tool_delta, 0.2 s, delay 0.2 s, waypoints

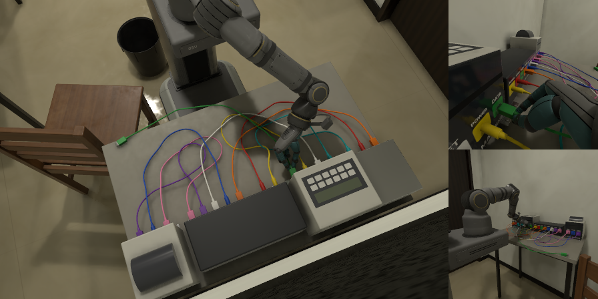R 139 921 289, 23 75 -62, -94 0 -34, 0, tips 12 30 104, 14 45 106, 5 38 53. Base. Camera 974, -5 94 35, 100 5 0

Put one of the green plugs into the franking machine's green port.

R505501504499501501501t502511497i502487495m500500499 B500500500
